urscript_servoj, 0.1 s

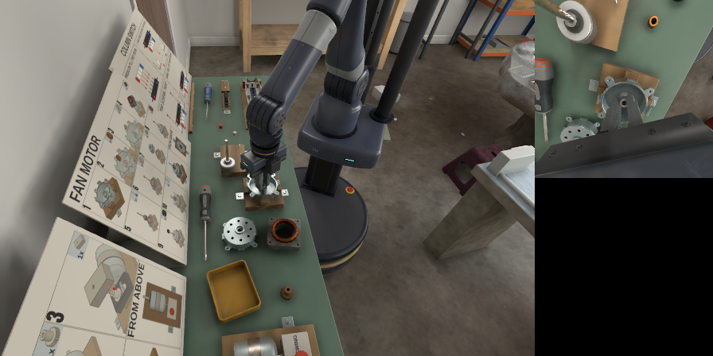R joints 17 32 96 0 52 102, 455 -122 50, 0 0 -100, -87 48 0, 14. Torso joints 442. Base. Camera 946 45 652, -64 -20 -75, -35 93 5
servoj([0.3018, 0.5499, 1.6821, 0.0046, 0.9054, 1.7722])
rq_move(223)
set_torso([0.442])
set_base([0.000, 0.000, 0.0000])

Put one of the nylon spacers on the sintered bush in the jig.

servoj([0.2979, 0.5531, 1.6858, 0.0041, 0.9059, 1.7769])
rq_move(255)
set_base([0.000, 0.000, 0.0002])
